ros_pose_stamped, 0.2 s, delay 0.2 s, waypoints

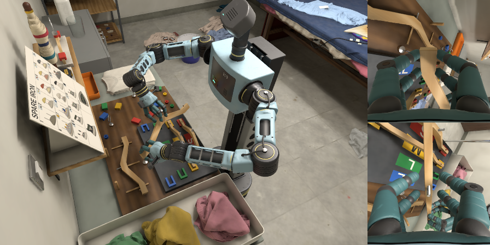R 438 -7 236, -32 52 -79, -43 66 61, 32, tips 19 -24 131, 19 24 131, -19 24 131, -19 -24 131. L 555 124 190, 42 -67 -62, 32 -53 79, 21, tips 19 18 130, 19 -19 130, -19 -19 131, -19 18 130. Base. Camera 688 751 1091, -30 -59 -75, -90 43 2
right_pose: {position: {x: 0.4384, y: -0.0069, z: 0.2363}, orientation: {x: 0.268, y: -0.908, z: -0.311, w: 0.085}}
right_gripper: {position: 0.0315}
right_thumb: {thumb_x: 0.0187, thumb_y: -0.0236, thumb_z: 0.1313}
right_index: {index_x: 0.0186, index_y: 0.0242, index_z: 0.1311}
right_middle: {middle_x: -0.0186, middle_y: 0.0237, middle_z: 0.1312}
right_ring: {ring_x: -0.0186, ring_y: -0.0242, ring_z: 0.1310}
left_pose: {position: {x: 0.5554, y: 0.1240, z: 0.1899}, orientation: {x: 0.865, y: 0.244, z: 0.122, w: 0.421}}
left_gripper: {position: 0.0211}
left_thumb: {thumb_x: 0.0185, thumb_y: 0.0179, thumb_z: 0.1303}
left_index: {index_x: 0.0186, index_y: -0.0195, index_z: 0.1305}
left_middle: {middle_x: -0.0186, middle_y: -0.0194, middle_z: 0.1307}
left_ring: {ring_x: -0.0186, ring_y: 0.0182, ring_z: 0.1302}
base: {forward: 0.0000, left: 0.0000, turn_left: 0.000}

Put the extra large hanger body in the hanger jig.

right_pose: {position: {x: 0.4338, y: 0.0014, z: 0.2233}, orientation: {x: 0.269, y: -0.908, z: -0.311, w: 0.084}}
right_gripper: {position: 0.0046}
right_thumb: {thumb_x: 0.0187, thumb_y: -0.0116, thumb_z: 0.1313}
right_index: {index_x: 0.0186, index_y: 0.0097, index_z: 0.1296}
right_middle: {middle_x: -0.0186, middle_y: 0.0098, middle_z: 0.1297}
right_ring: {ring_x: -0.0186, ring_y: -0.0103, ring_z: 0.1295}
left_pose: {position: {x: 0.5546, y: 0.1236, z: 0.1900}, orientation: {x: 0.864, y: 0.245, z: 0.120, w: 0.422}}
left_gripper: {position: 0.0065}
left_thumb: {thumb_x: 0.0185, thumb_y: -0.0062, thumb_z: 0.1192}
left_index: {index_x: 0.0186, index_y: 0.0160, index_z: 0.1101}
left_middle: {middle_x: -0.0186, middle_y: 0.0164, middle_z: 0.1101}
left_ring: {ring_x: -0.0186, ring_y: -0.0149, ring_z: 0.1108}
base: {forward: 0.0005, left: 0.0004, turn_left: 0.000}
